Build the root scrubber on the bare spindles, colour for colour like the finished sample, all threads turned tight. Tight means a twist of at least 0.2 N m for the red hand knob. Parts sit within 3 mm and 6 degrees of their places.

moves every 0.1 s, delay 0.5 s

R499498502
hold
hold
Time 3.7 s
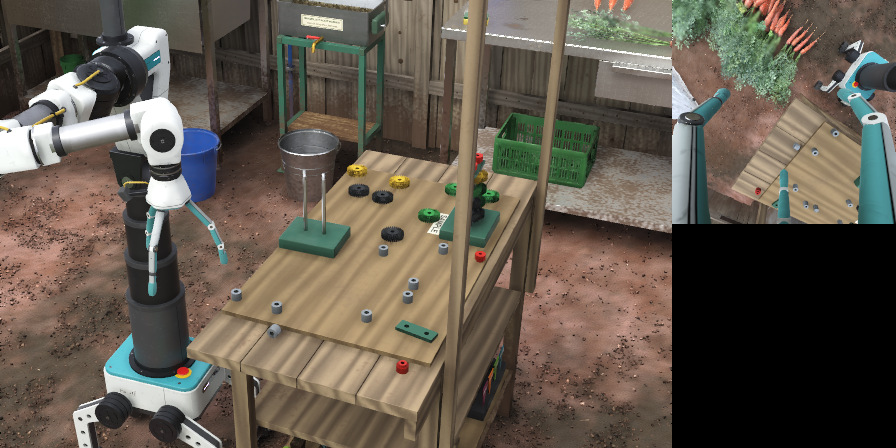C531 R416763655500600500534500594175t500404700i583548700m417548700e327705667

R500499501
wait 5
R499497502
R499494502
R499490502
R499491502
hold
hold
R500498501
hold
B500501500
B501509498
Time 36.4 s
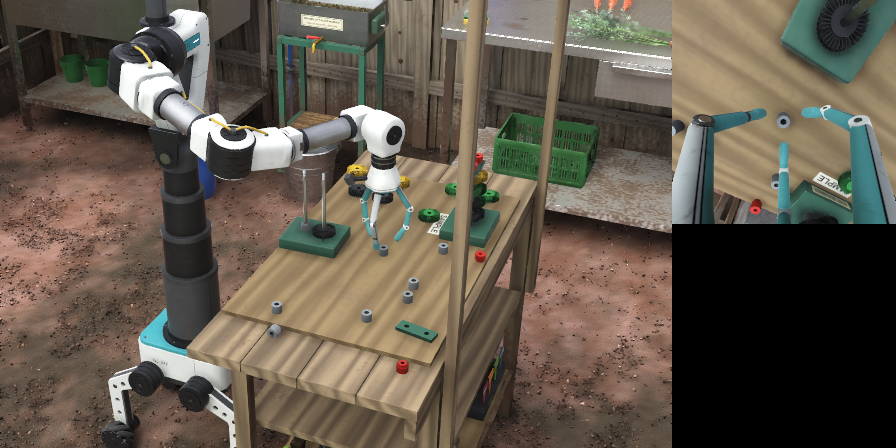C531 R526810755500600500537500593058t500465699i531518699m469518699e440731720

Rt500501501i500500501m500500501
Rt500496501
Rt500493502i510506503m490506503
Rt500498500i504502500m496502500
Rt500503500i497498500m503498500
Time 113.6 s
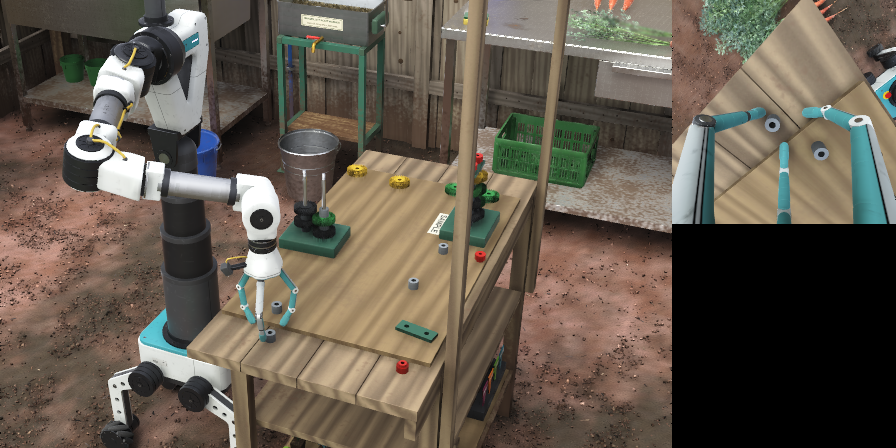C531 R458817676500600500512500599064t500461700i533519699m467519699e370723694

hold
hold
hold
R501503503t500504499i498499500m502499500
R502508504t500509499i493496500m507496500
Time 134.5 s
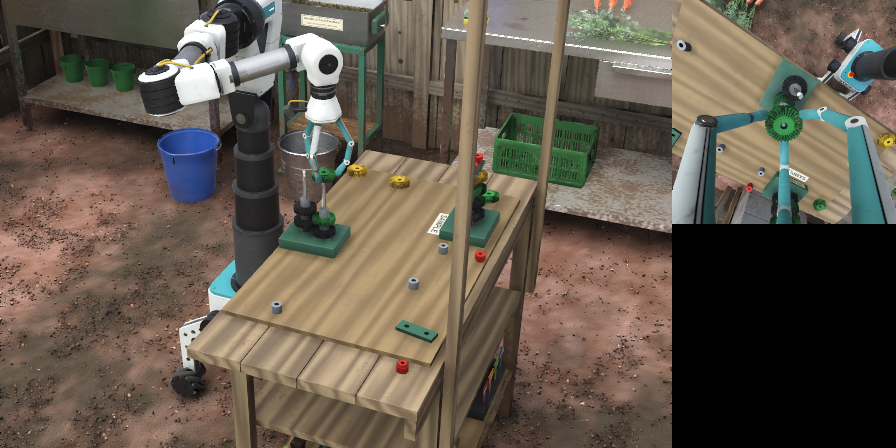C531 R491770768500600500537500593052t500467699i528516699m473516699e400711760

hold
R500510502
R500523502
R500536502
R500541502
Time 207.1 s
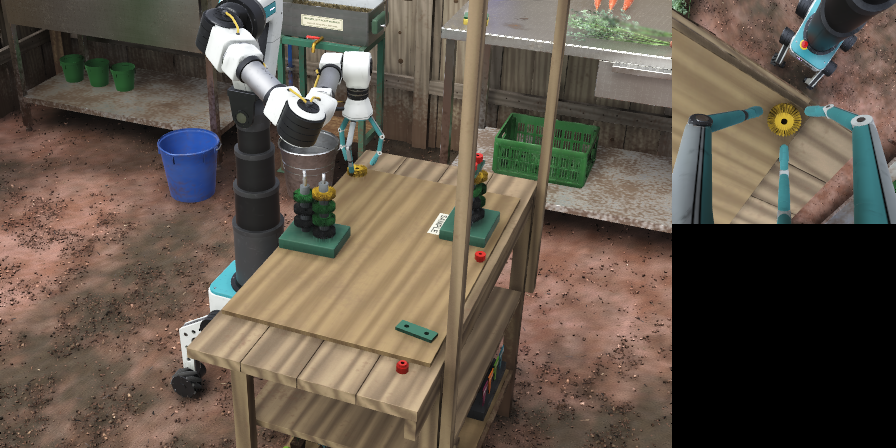C531 R514812864500600500537500593073t500457700i537521700m463522700e477742781

hold
Rt500503500i498499500m502498500
Rt500508500i493496500m507496500
Rt500501500i498499500m502499500
Rt500510498i487492497m513493497
Rt500503500i498499500m502499500
Rt500504500i496498500m504498500
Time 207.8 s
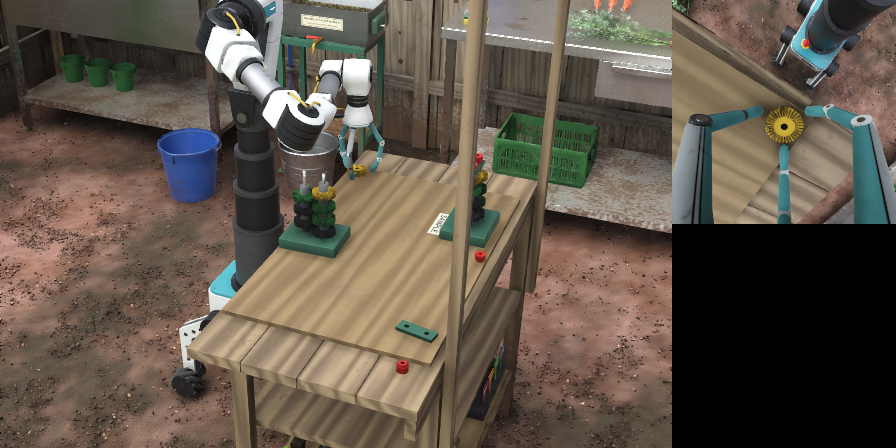C531 R514817864500600500536500593073t500457700i537521700m463522700e476745781

Rt500507499i490494499m510494499
Rt500520495i474485492m526485492
R500497501t500530490i463479485m537478485
R500489499t500526493i467482488m532481488
R500479495t500521494i472483490m528483490
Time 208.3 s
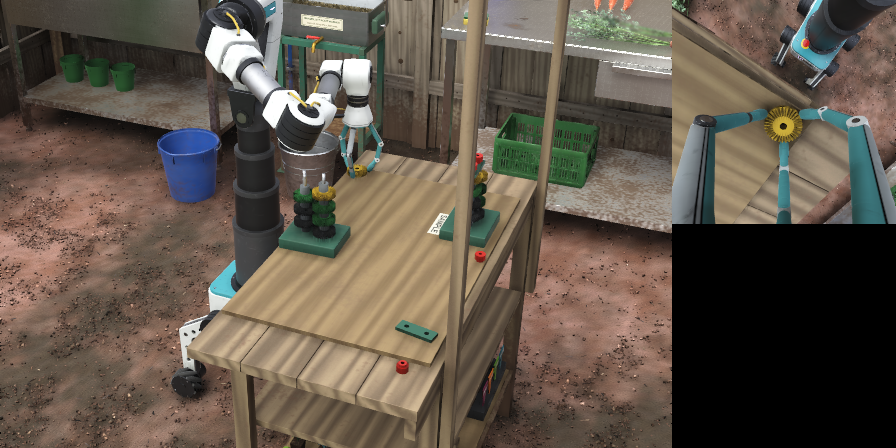C531 R514817864500600500536500593055t500465699i529516698m471517699e476745781

R503466485t500518496i475484492m526484492
R505457475t500517496i476485492m524485492e487467479
R506453465t500516497i477486493m523486493e479463474
R506454459i478487493m522486493e473464473
R503458454t500516497e465468472
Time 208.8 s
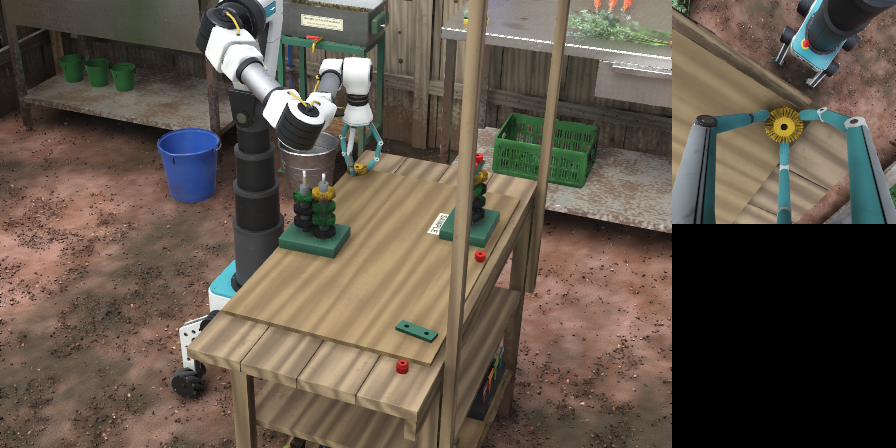C531 R514816864500600500536500593051t500469698i527517699m473517699e476744781

R499460451t500516497e460469473
R494463449t500515497i479488494m521487494
R491465447m521488494
R487467447
R484469447
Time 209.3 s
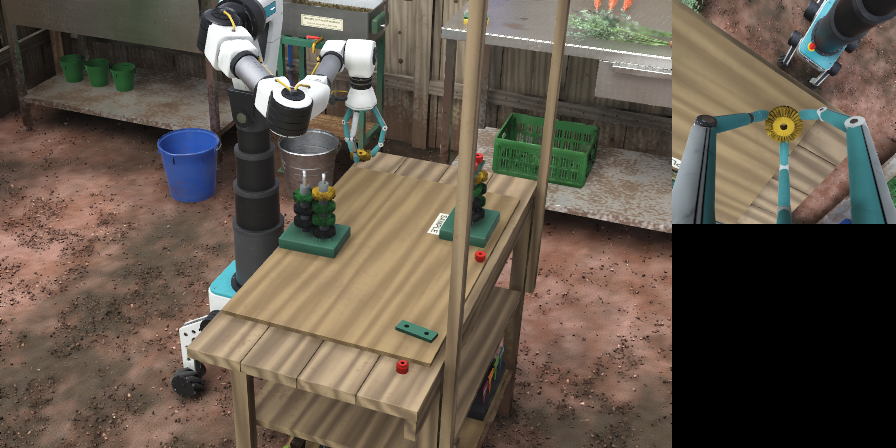C531 R516799852500600500536500593051t500468698i527516699m473516699e470731773

R481471448
R478473448
R474474448
R471475449
R467477451
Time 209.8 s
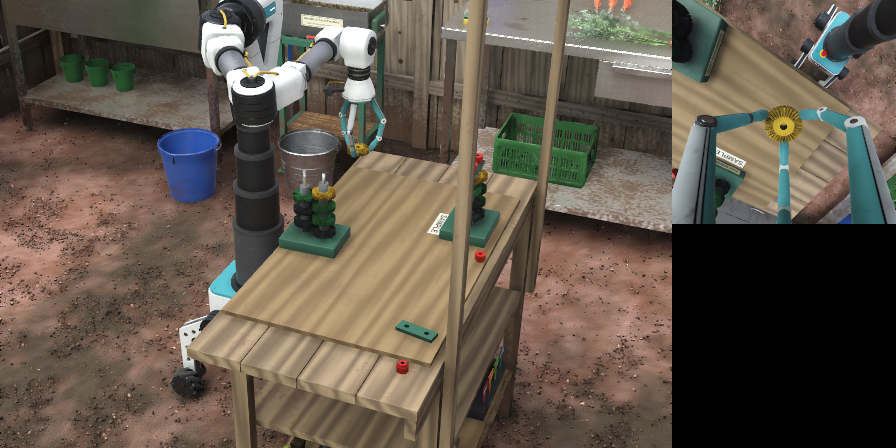C531 R513782826500600500536500593052t500467698i527516699m472516699e451719762

R465479452
R462482453500501500500
R460485454t500514497i480488494m520488494
R461491455
R465497457
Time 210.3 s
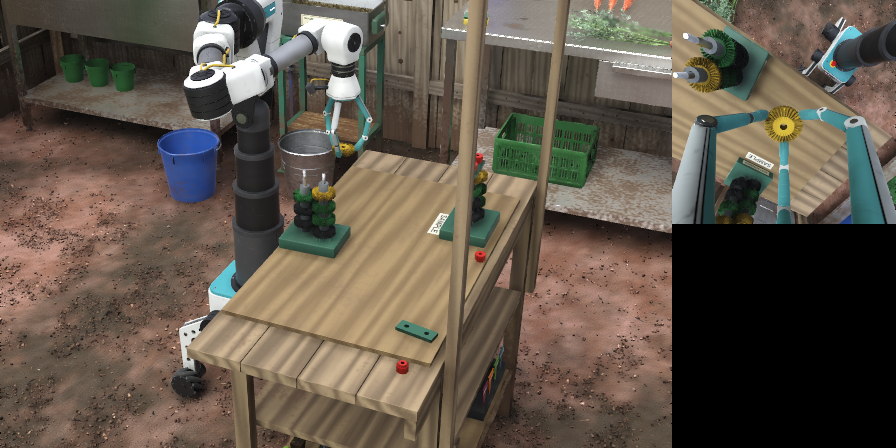C531 R501771803500600500536500593052t500467698i527516699m472516699e426713758

R474502465
R483503474
R491502486
R497501495499500501500
hold
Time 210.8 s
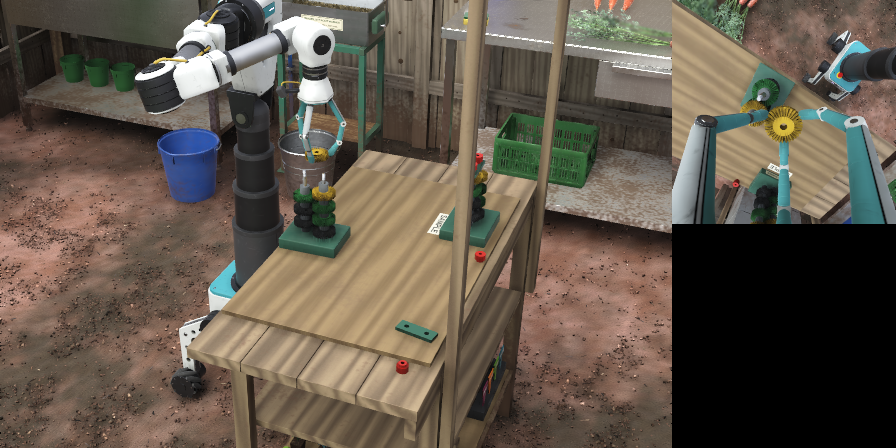C531 R486765783501600501537499593052t500467698i528516699m472516699e399710761

R500499502
hold
hold
hold
hold
